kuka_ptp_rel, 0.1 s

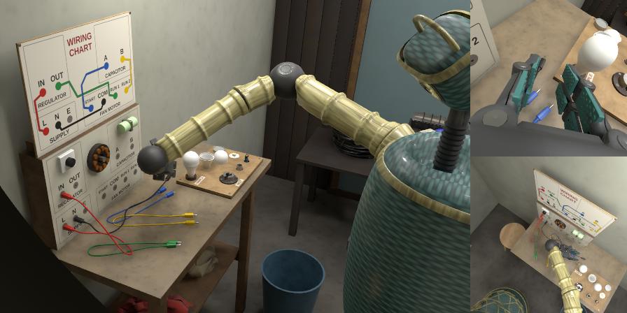R joints 105 18 58 86 65 99 130, 891 -159 90, 35 -72 -60, -89 -45 1, 36. Torso joints 569. Camera 15 937 907, 43 -77 -48, -86 -51 5

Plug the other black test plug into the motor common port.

PTP_REL {A1 -0.77, A2 -3.37, A3 -4.12, A4 -3.96, A5 0.88, A6 0.76, A7 1.79}
SET_torso({t1 0.8})
